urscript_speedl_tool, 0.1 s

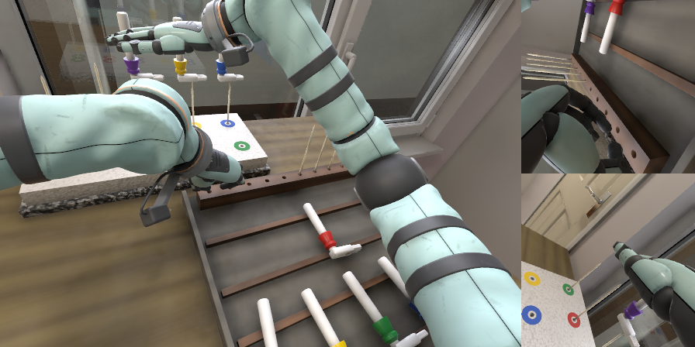R -129 171 389, -34 94 7, -91 -34 21, 25, tips 46 87 63, 22 121 81, 3 129 86. L -28 307 309, -19 89 41, -93 -4 -35, 7, tips 14 -25 90, 15 -53 92, 5 -36 62. Base. Head -26 20. Camera 382, 11 64 76, 99 -17 0

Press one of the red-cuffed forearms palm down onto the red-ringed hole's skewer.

speedl(in_tool([0.000, 0.000, 0.000, 0.00, 0.00, 0.00]), a=5) # right
rq_move(176) # right
set_thumb([0.000, 0.000, 0.000]) # right
set_index([0.000, 0.000, 0.000]) # right
set_middle([0.000, 0.000, 0.000]) # right
speedl(in_tool([0.066, -0.058, -0.012, 0.04, 0.27, 0.05]), a=5) # left
rq_move(233) # left
set_thumb([0.000, 0.000, 0.000]) # left
set_index([0.000, 0.000, 0.000]) # left
set_middle([0.000, 0.000, 0.000]) # left
set_base([0.000, 0.000, 0.00])
set_head([0.00, 0.00])
